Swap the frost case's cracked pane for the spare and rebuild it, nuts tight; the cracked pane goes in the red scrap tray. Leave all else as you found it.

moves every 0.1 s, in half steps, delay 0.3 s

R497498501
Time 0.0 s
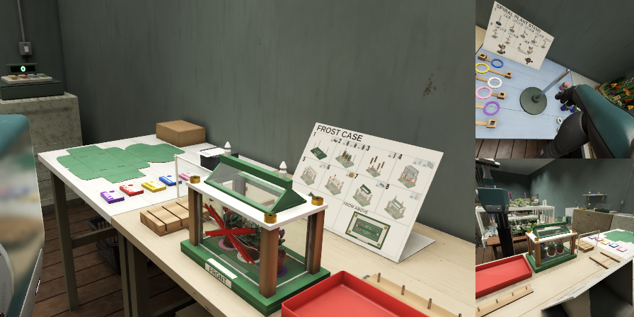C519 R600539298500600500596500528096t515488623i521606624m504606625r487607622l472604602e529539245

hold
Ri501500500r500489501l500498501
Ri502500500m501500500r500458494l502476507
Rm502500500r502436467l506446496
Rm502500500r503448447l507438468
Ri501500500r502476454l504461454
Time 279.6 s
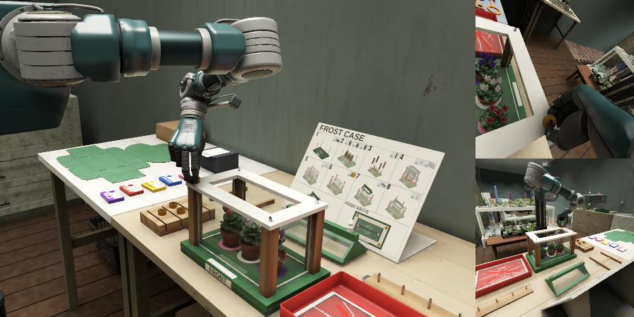C519 R473593488500600500479500402017t515529624i524562625m507560625r490542557l478542551e507515447

R497500501500546500500t503515496i499493498m499492496
R497500501500546500500e510502470
R497500501500546500500
R497500501500546500500t503516495i498492497m499491496
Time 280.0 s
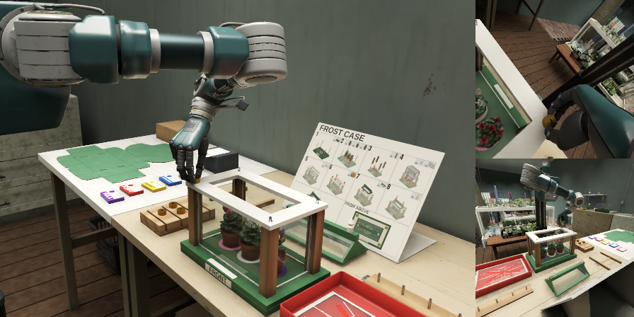C519 R473593488500600500447500415017t515529624i524562625m507560625r490543556l478542551e509517441

R497500501502546501500t504518494i498491497m499490496
R497500501502546501500t504521493i498490497m499489495
R497500501500546500500t505522493
R497500501500538500500
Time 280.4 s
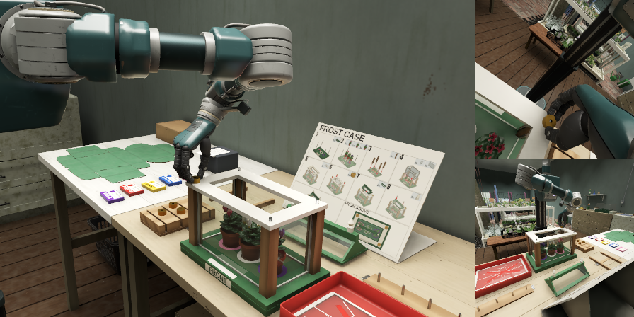C519 R473593488500600499421499438017t514530624i524562625m506560625r490543556l478542551e511517435

R496500501500526500500
R496500501500518500500
R496500501500516500500
R496500501500500500500t507522492i498490496
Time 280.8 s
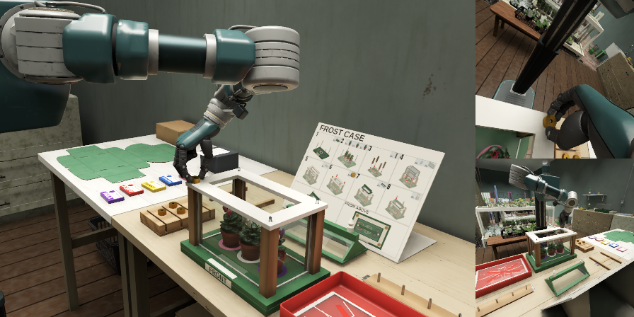C519 R474593489500600499406499467016t513530624i524562625m505560625r490543556l478542551e513518427

hold
hold
hold
hold
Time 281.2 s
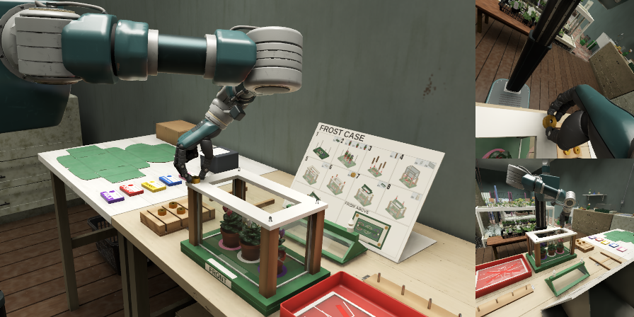C519 R473593489499600499403499475016t513530624i524562625m505560625r490543556l478542551e513518425

R496498499501522498500
R496498499503542499500t508522492
R498498499503550499500
R498498499500548500500
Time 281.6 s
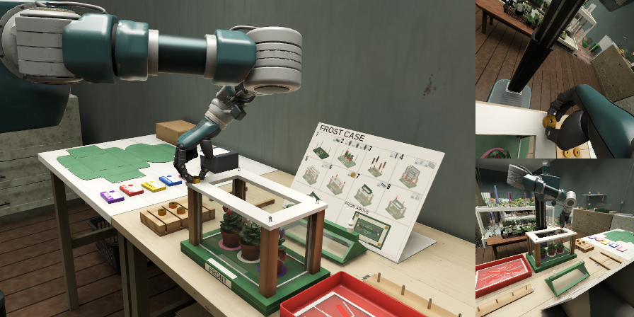C519 R473593489500600499403499475016t514530624i524562625m505560625r490543556l478542551e513518425

R496498499500532500500
hold
R496498499
Rt511522492
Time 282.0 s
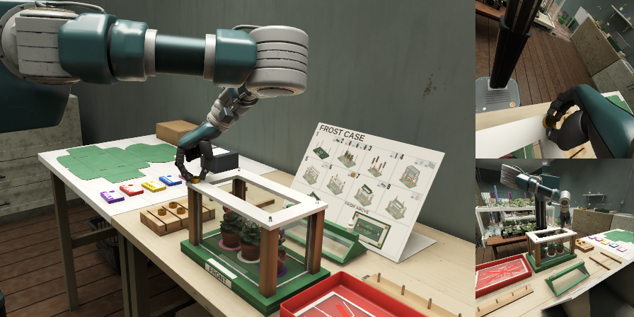C519 R474593489500600500400500509016t512530624i524562625m505560625r490543556l478542551e514518417

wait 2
R496496499t506511497i498495498m500494497
Rt499500500i500499500m500499500
R496496499t500499500i500501500m500501500
R496494499t500499500i500502500m500502500
Rt501499500i500502500m500502500
Rt501498500i500503500m500503500
Rt502492500i500508500m500510500r500499504l501498502
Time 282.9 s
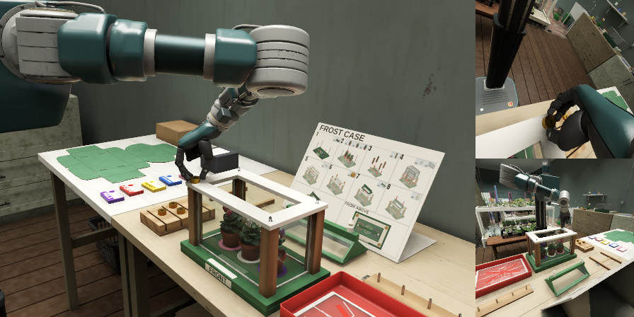C519 R473593489500600500401500511018t511528624i525563625m505560625r490543556l478542551e514518415

Rt503492500m501509500l500499502
Rt503495501m501507500r500498507l501498506
R497496503500496500500l500500504
R491476508500472500500i499501501r500500504l500499502
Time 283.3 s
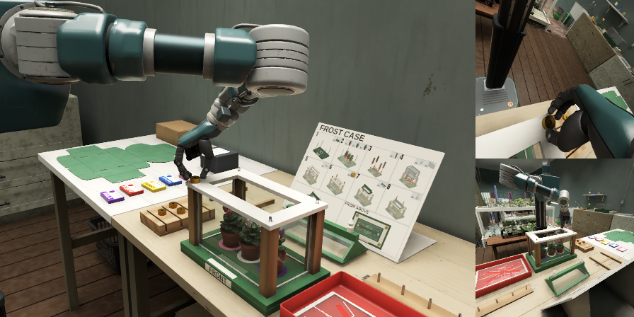C519 R473592488500600500401500511025t512526624i524567625m505565625r490542556l478542551e514517415

R483456520500446500500m500501500r500500502l500500502
R461466546500420500500r500500502
R442488571499400497500i500501500m500501500
R434498583499392497500r500500502l500500502
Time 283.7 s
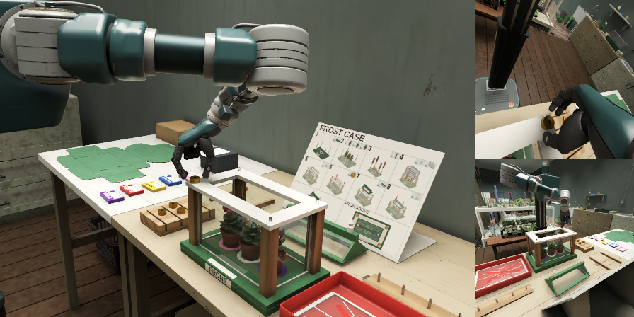C519 R473590489500600500400500502037t515521625i524572625m506572625r490541563l478540556e514517417

R432498583498392499500t500499500m500501500
R434500579498394499500
R437504576501392498500l501499501e397520624
R444514568501392498500e397538600
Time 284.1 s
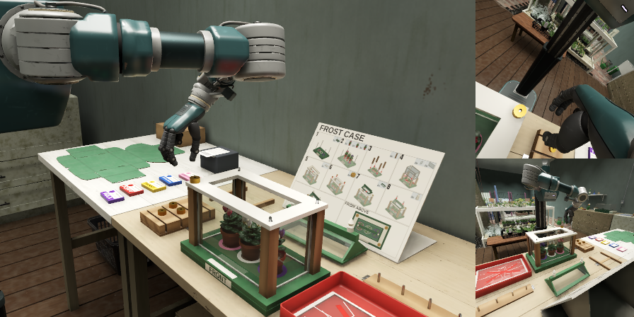C519 R463586503500600500422500437037t515521625i524573626m506573625r490541565l478540558e506516448

R451526558500394500500i500501500m500501500e408538575
R462544544500394500500e424542551
R475562532501392498500e445558526
R488580517503392499500e472572501
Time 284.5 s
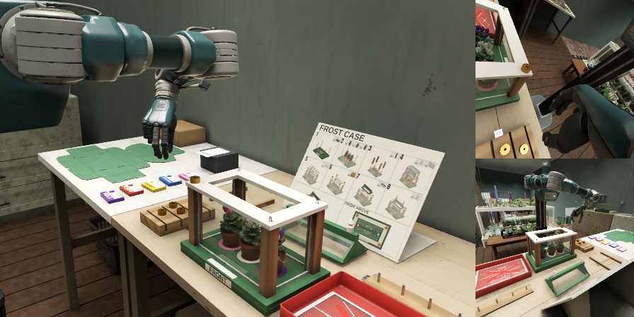C519 R450587519500600500492500400039t515520625i524573626m506574625r490541566l479539560e485521476

R496594505503392499500e494582479
R501602498503392499500e508588463
R501602498502394501500e516586451
R501592496500406500500e522574446
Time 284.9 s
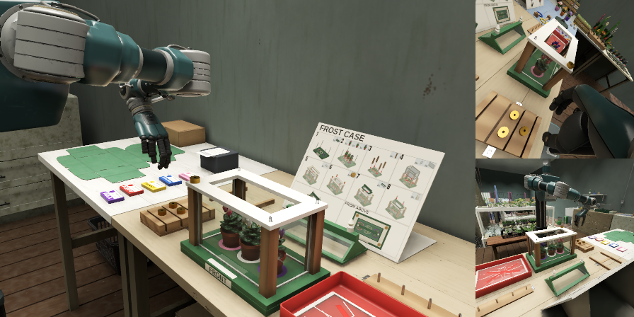C519 R444600527499600499566500425040t515520625i524574626m506574626r490541566l479539560e472533482

R501574496503422499500e522558448
R499544496503454499500e516534465
hold
hold
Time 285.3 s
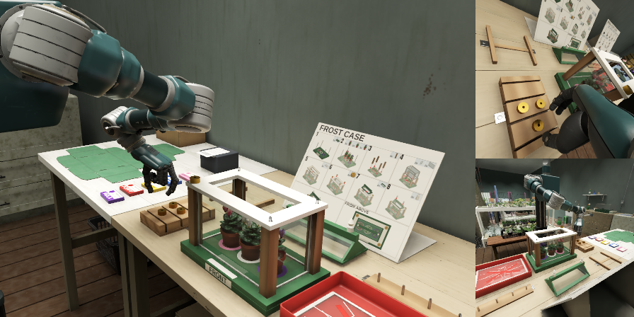C519 R444620527500600499600500492040t515520625i524574626m506574626r490541566l479539560e474550473

hold
hold
hold
R501500498
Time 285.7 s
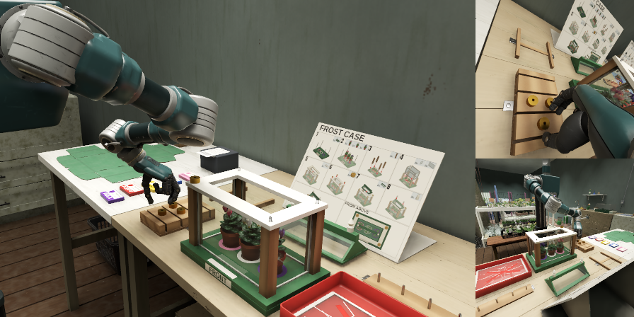C519 R444626527500600500599500513040t515520625i524574626m506574626r490541566l479539560e476554469

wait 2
R500500500
hold
R498502499t500502500i500499500m500499500e505512497
R498514499t500501500i500498500m500498500e501526492
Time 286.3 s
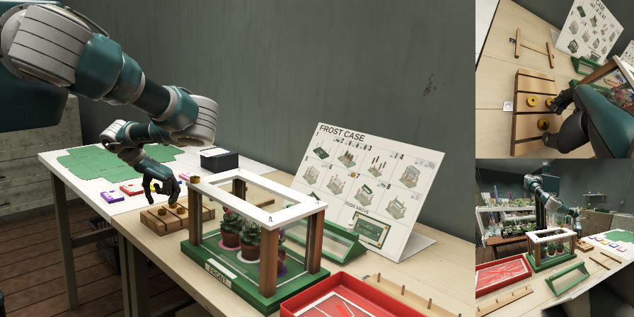C519 R444626527500600500599500512040t515520625i524574626m506574626r490541566l479539560e476554469

R500526500t500503500i500497500m500497500e492536485
R500530500t501505499m500498499r500500499l500500499e485538480
R498530499t501510498i500496499m500496499r500500497l500501498e485536480
R498520499t500505500i500495500m500495500r500499500l500501500e489528484
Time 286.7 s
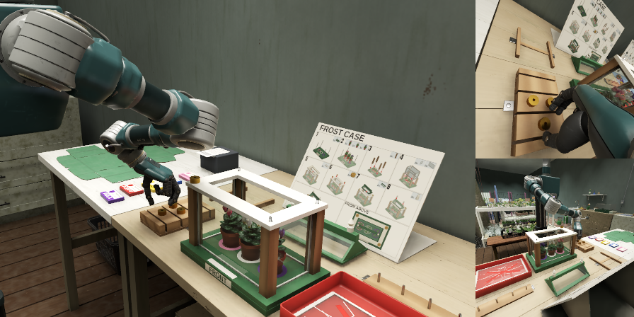C519 R444627527500600500599500513039t515521625i524574626m506574625r490541566l479539560e476557469

R498510499i500495500e494520487
Rt499501501i500496501m500496501r500500501l500500501e495514490
R498502499t500503500i500495500m500495500
Rt500505500i500494500m500495500
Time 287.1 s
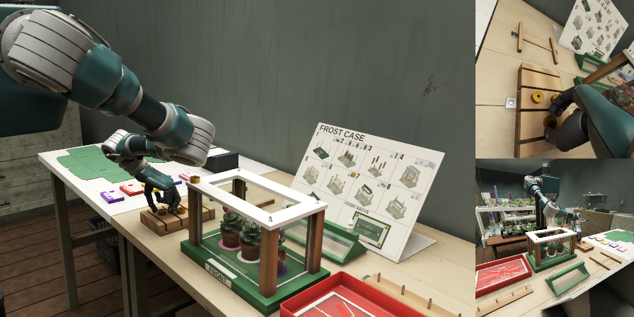C519 R445633527500600500599500513026t516528624i524569625m506569625r490540565l479539559e473565465

R498502499t500500499i500493500m500494500
Rt500501500i500498500m500499500
Rt501508498i499497498m500496498l501500499
Rt502517496i499495498m500495497r500500497l501500497
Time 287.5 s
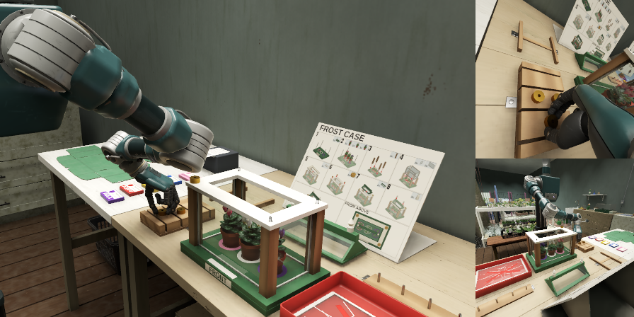C519 R445634528500600500599500512020t515529625i524563626m506565626r490540566l478539560e473566464

Rt502520494i499493498m500493497
R499496497i499492498m500492497r500500497
R499468497i499491497m500491496r500500497l500500498e509494499
R498434499i498491497l500500498e516482503
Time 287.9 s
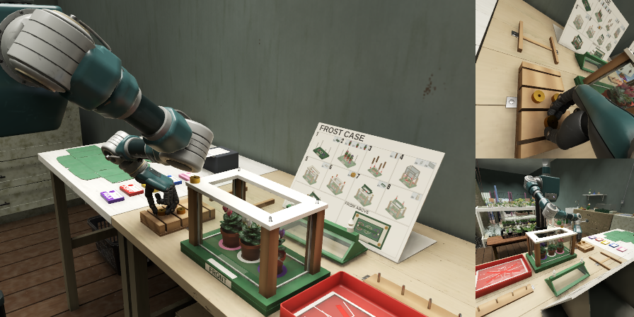C519 R445634528500600500599500513019t515529625i524562625m506563625r490540566l479539559e473566464

R498406499500500500500r500500497l501500498e522470510
R496392499r500500497l501501498e525458515
R498386499e529436527
R500386500r500501497l500500498e535406535
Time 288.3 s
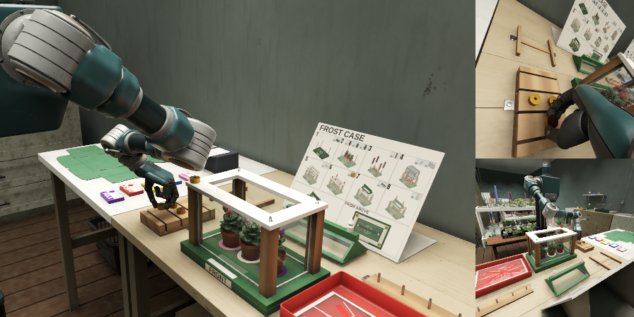C519 R445627527500600500599500513017t515531624i524561626m507563625r490540561l479540556e474565464

R509390492500498500500l500500498e544390527
R523398480500494500500e552388507
R551426460500488500500e568390474
R575454445500484500500m499491497r499501499l500501499e579406440
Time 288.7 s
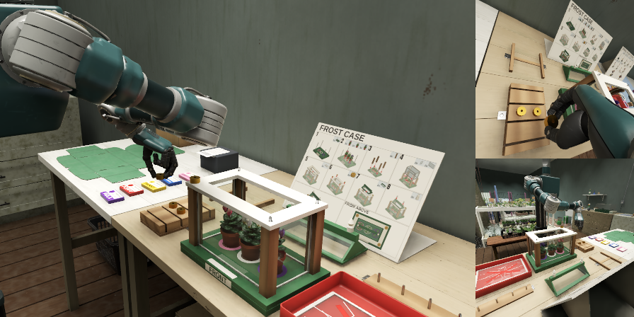C519 R445603527500600500599500513017t515530624i524561626m507563625r490540558l479540553e481551469

R589480437497482501500e580438413
R590494433497482501500e572462398
R590500433500482500500r500502499e566472383
R589500435500480500500e557474374
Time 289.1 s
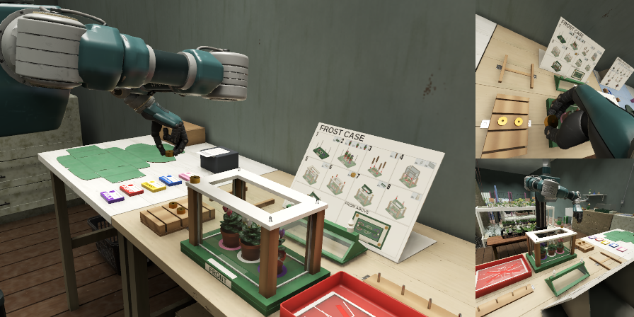C519 R455587520500600501598500521017t515530624i524561626m507563625r490541557l479541552e495528464

R589498437498480499500e546478368
R589498437499482497500e532482367
R589500437501482498500e521478362
R589500435500482500500
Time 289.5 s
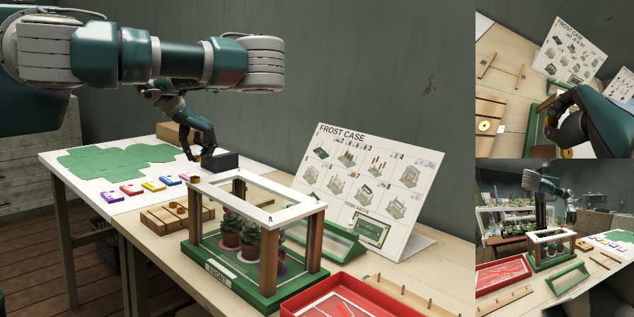C519 R476586505499600500594501534017t515531624i524561626m506563626r490543556l478541551e510521439

R589500435498482499500
R589498435501480498500
R589500435501480498500
R589498435500482500500
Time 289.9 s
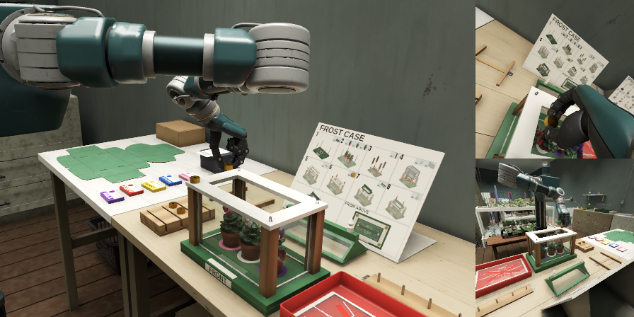C519 R496586491499600500588501547017t515531624i524561626m506563626r490543556l478541551e514516409

R589498435498482499500
R589500435498480499500
R589500437500480500500
R586500438500482500500
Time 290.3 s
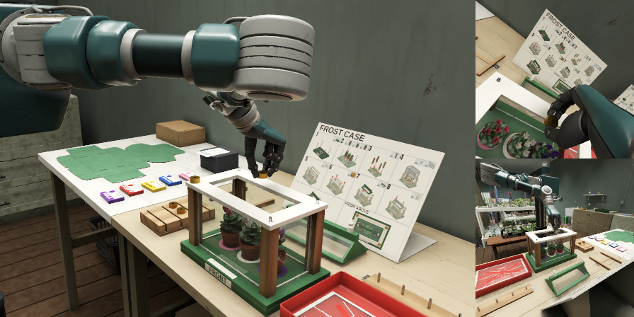C519 R516586477499600500580500560017t515531624i524561626m506563626r490543556l478541551e509515383

R570506448501484498500
R551510460501488498500
R526508479
R506502496
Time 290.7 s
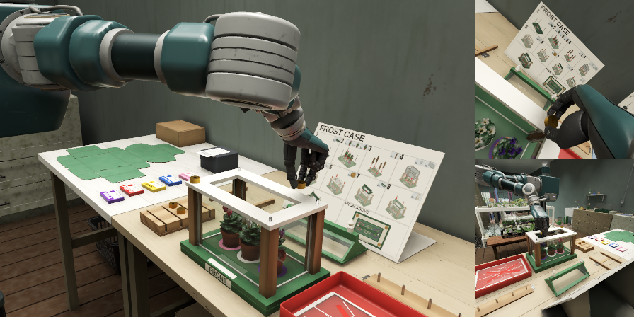C519 R536587463499600500571501571017t515531624i524561626m506563626r490543556l478541551e502514368

hold
hold
hold
hold
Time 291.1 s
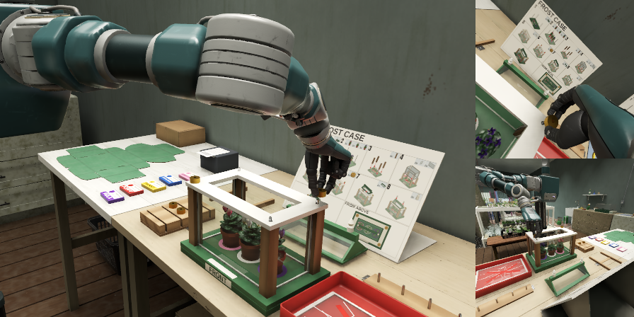C519 R544588458500600500567500574017t515531624i524561626m506563626r490543556l478541551e500515365

R496498499500498500500t500517495i499492497m500491496
R496500501
R493504502
R490510505
R492510504
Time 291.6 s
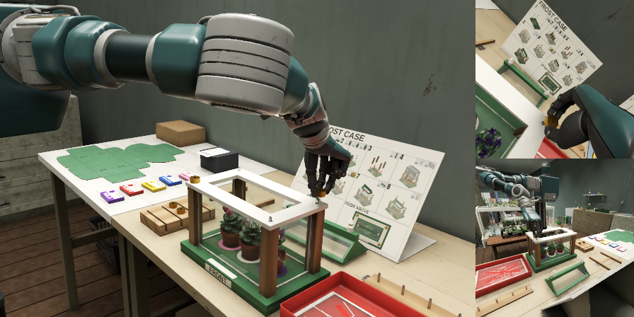C519 R544588458500600500567500575017t515531624i524561626m506563626r490543556l478541551e500515365

R495508503e505496504
R496506501e503496503
R496504501e502500501
R496506499e502502501
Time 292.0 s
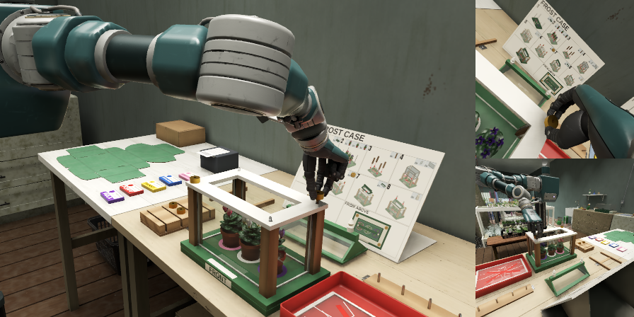C519 R543590458500600500566500575017t514530624i524561625m507563625r490543556l478541551e501515365

R498506499e502502501
Rt502518494i499493498e502502501
hold
hold
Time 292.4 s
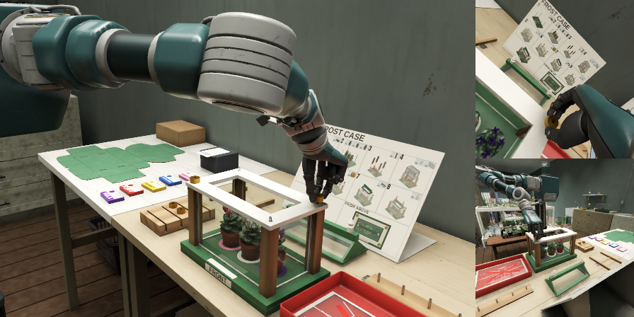C519 R543592458500600500566500575017t514530624i524561625m507563625r490543556l478541551e501515366

hold
hold
R496498501500534500500t502515495
R496498501500570500500t502514496i498493498
R497498501500586500500t501513496m499491497
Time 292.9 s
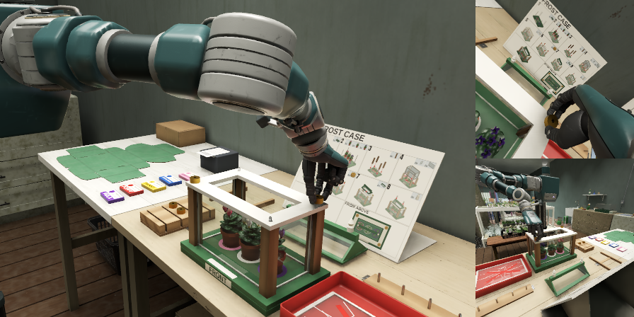C519 R543593458500600500566500575017t515531624i524562625m507564625r490543556l478541551e501515366

R497498501500598500500
R497498501500610500500i499493498m499492497
R498498499500614500500t501513497
R496498499500616500500i499494498e532508599
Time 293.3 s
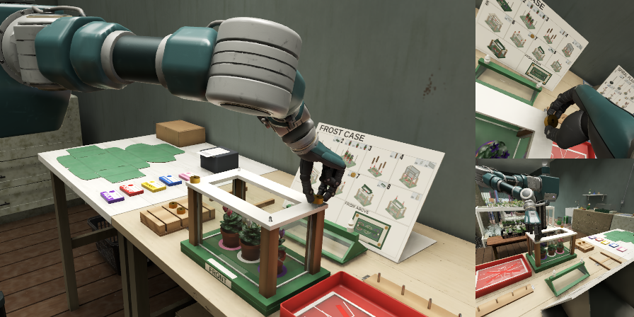C519 R543593458499600500591501542017t515531624i524562626m507564625r490543556l478541551e504516371

R496498499500616500500
R496498499498614499500
R494498498497614501500e511516582
R492500497499614502500e508488578
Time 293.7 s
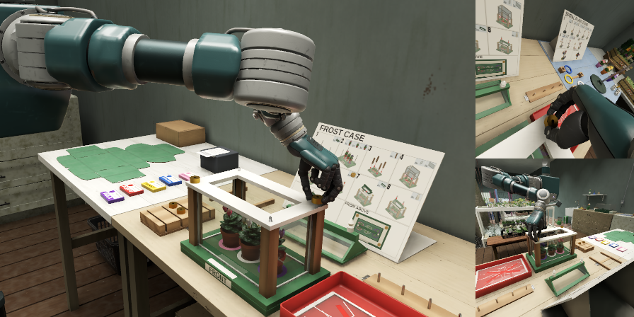C519 R543593458499600501592501460017t515530625i524561625m506563625r490543556l478541551e511519389

R492500497500614500500e506462578
R494498498500614500500e502468564
R494498498500614500500
R494498498502614501500
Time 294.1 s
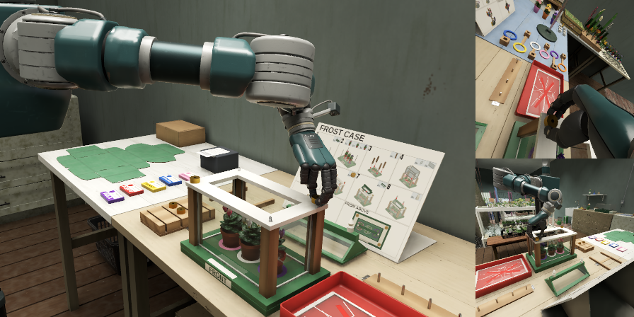C519 R544593458499600501529501404017t516530625i524562625m506563625r490543556l478541551e514520407

R494498498502614501500t499513496m500494498
R492500497502614501500
R492500497502614501500e499514470
R492498497502614501500
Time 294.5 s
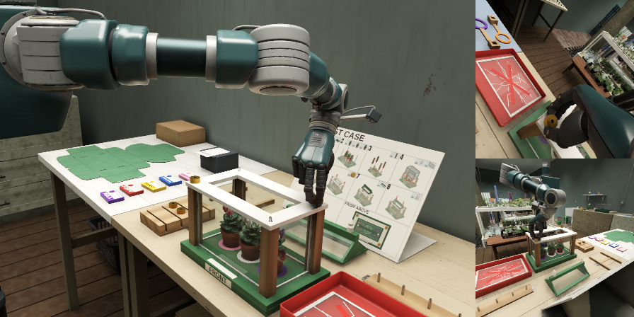C519 R544593458500600500456500410017t516530625i524562625m506563625r490543556l478541551e514518416

R494500500500614500500i499496499
R494500500501614498500
R494500498503614499500
R494500498503600499500t501509498i500498500m500497499
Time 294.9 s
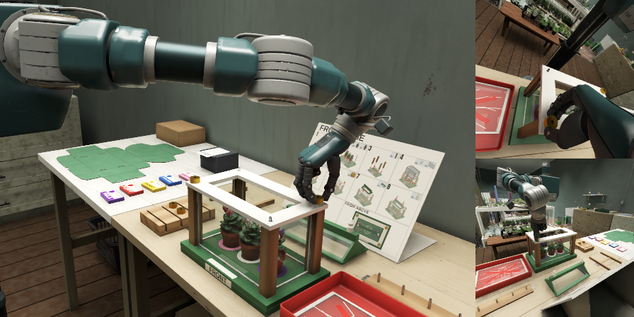C519 R543593458500600500403500475018t515529625i524560625m506562625r490543556l478541551e514521409

R496498499503556499500t501502500i500499500m500499500
R496498501501502498500t502499500i500501500m500500499
R496500501501444498500t502498500i500502499m500500499
R497498501501402498500t501498500i500503500m500502500
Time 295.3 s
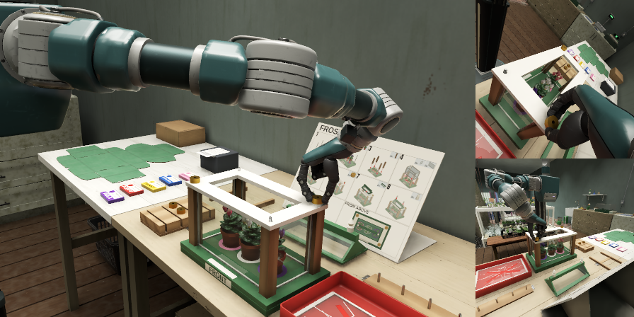C519 R543593458500600499422500562018t513529625i524560625m506563625r490543556l478541551e511521389

R497498501500388500500t500498500i500504500m500503500
R497498501500384500500t500496499i500507500m500506500r500499502l500499502
R496498499499384497500i500507500m500505500r500496503l501497503
R497498497499384497500t500499499r500499505l500498505
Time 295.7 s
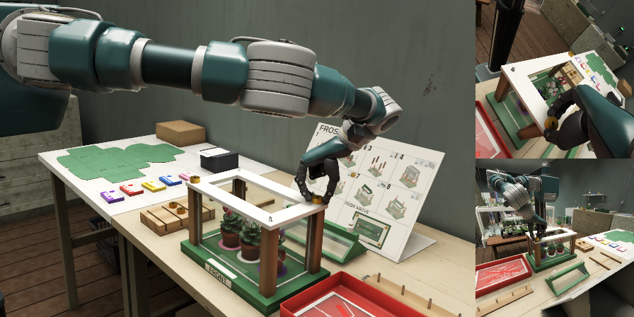C519 R543593458500600500406500535022t515525625i524562625m506564625r490543556l478541551e513522398

R499498497499384497500r500499504e499478540
R499498497499384497500r500502505l500500502e503462530
R498498499498384499500r500499505l501500502
R498498499498386499500
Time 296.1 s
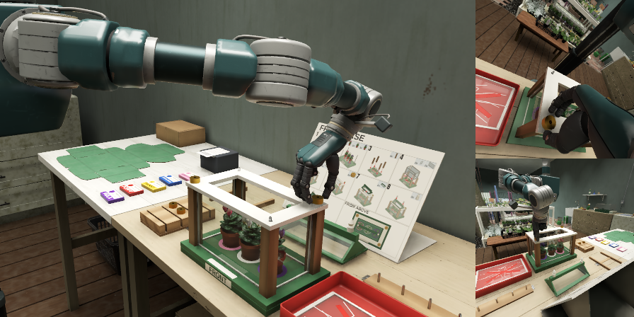C519 R543592458500600501412500452032t515522624i524569625m506569625r490540559l479539554e514522414

R498500499498386499500r500499503
R498498499500386500500l500500502
R498498499500388500500
R498498499501388498500
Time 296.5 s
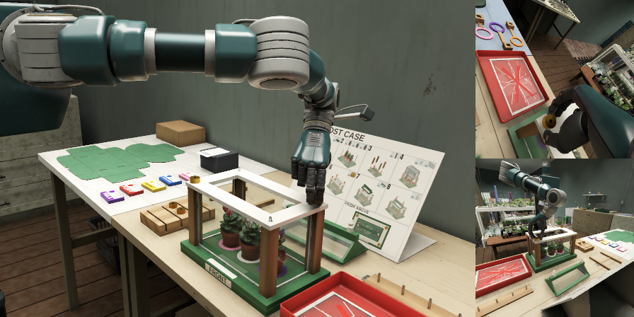C519 R543593458500600500480500402032t515523624i524570625m506570625r490540565l479539557e514514415

R497498501501386498500l500500501
R497498501498386499500
R497498501498388499500
R497500501500388500500e470516393
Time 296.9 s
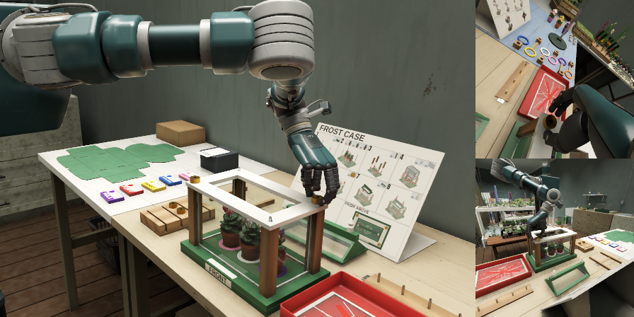C519 R543593458500600500561501421032t515523624i524570625m506570625r490540566l479539559e514509404

R498500499500386500500
R499498497501392498500t500503500i500498500m500498500
R499498497501408498500i500499500
R500500500500420500500t500499500i500501500m500499500
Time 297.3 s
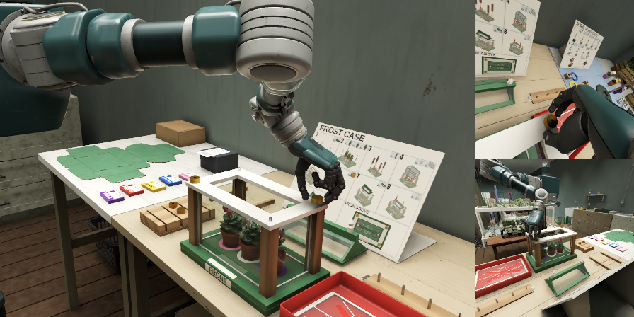C519 R543593458499600499600501495032t515523624i524570625m506570625r490540566l478539559e510509384

R502500501502434501500t500503500i500496500m500496500
R502500501502462501500m500495500
hold
R496498499t500503500i500496500m500495500
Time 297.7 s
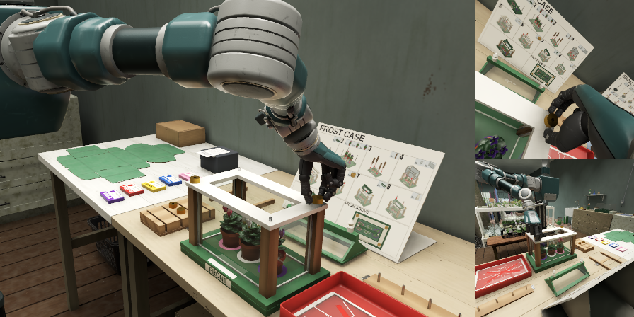C519 R543593458500600499578501563028t515525624i524569625m506568625r490540566l478539559e503511370

Rt500503500i500496500m501500500
Ri500495500
R496500499500502500500t500501500i499499500m500498499
Rt501505499i499498499m499494498r500500499l501500499
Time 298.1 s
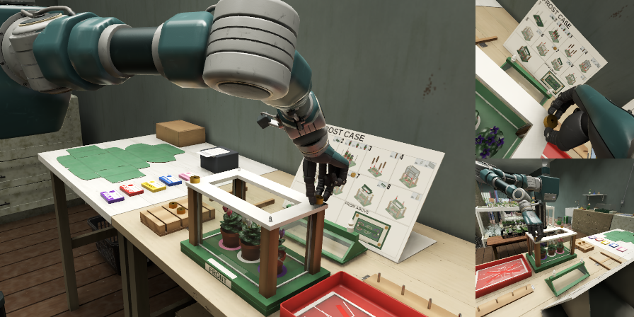C519 R543593458500600500566501575022t515528624i524565625m506564626r490540566l478539559e502511368

Rt501507498i499496498m499493498r500500497l501500497
R496500501500508500500e501510498
R496500501500538500500t501507498r500500497e504522501
R496498499500566500500r500500497l501501497
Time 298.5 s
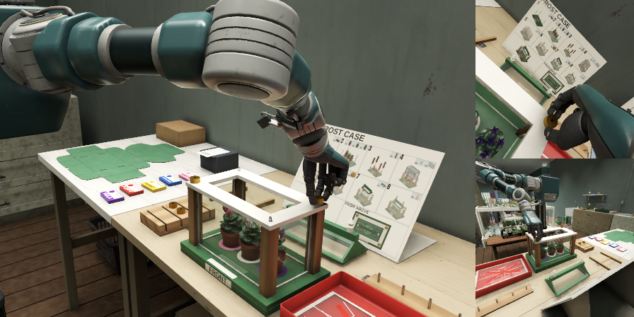C519 R543593458499600500567500574020t515529624i524564626m506564626r490540566l479539559e502511368

R496498501501584498500t501509498i499495499m500494498r500500497
R496498501501600498500i498494499r500500497
R496498501500612500500r500500497l500500498
R496498501500614500500l500500498
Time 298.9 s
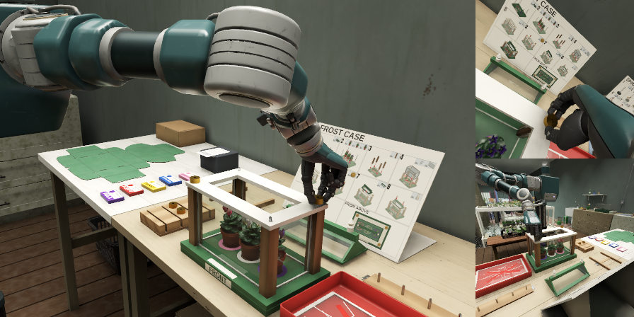C519 R543593458499600500584501555018t515530624i524564625m506563625r490540563l479539556e503514369

R496498501500616500500i499494498r500501497
R496498501500616500500t501510497l500501499e524512599
R494498500500614500500
R494498500499614502500e511512582
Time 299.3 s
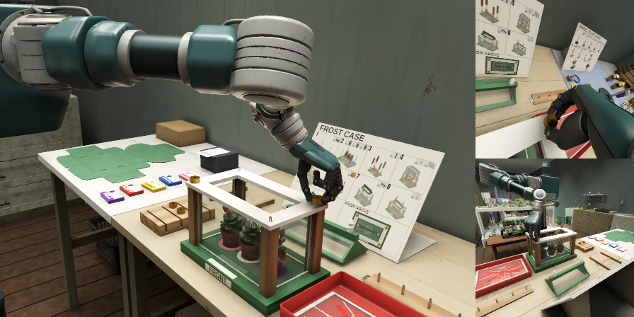C519 R543593458500600501598501479018t515530624i524563626m506562625r490540559l479540553e510516385

R494500500499614502500r499501499l500501499e507492580
R494498500500614500500e504482575
R494498500500614500500e501484561
R494498500502614501500t500510497r500501499
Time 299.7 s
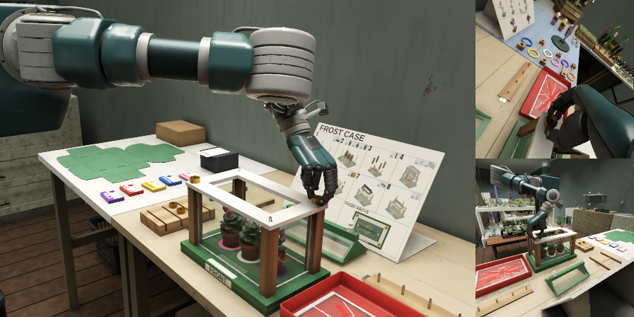C519 R543593458500600501547501412018t515530624i524563625m506562625r491541557l479541552e514518404

R494498500502614501500
R494498500502614501500
R494498500502614501500
R496500501502614501500
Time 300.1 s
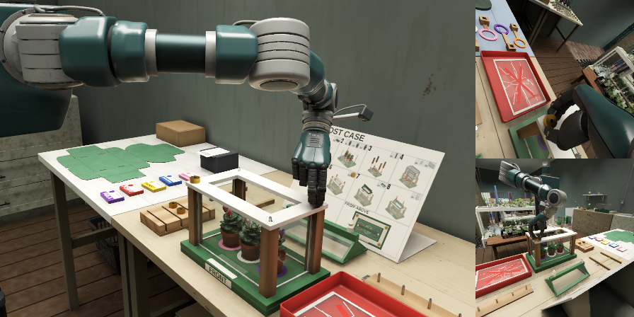C519 R543593458500600500463500407018t516530624i524563625m506561625r490542556l478541551e514516416

R496500501502614501500i499496499m500497499r500501500e501510454
R496498501500614500500
R496498499501614498500
R496500499503614499500
